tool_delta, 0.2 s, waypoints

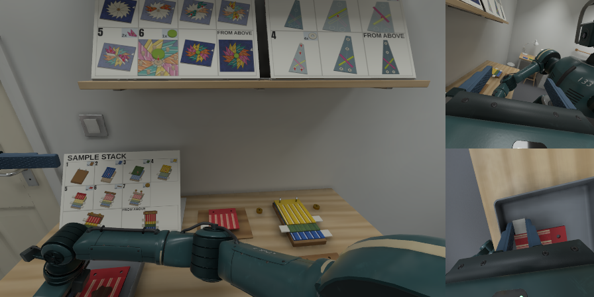R -392 515 240, -35 94 -6, -9 3 100, 25. L -256 121 178, 98 7 19, 19 -3 -98, 110. Base. Camera 535, 0 39 92, 100 0 0

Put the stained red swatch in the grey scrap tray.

R500505500500500500492 L500500500 B500500500
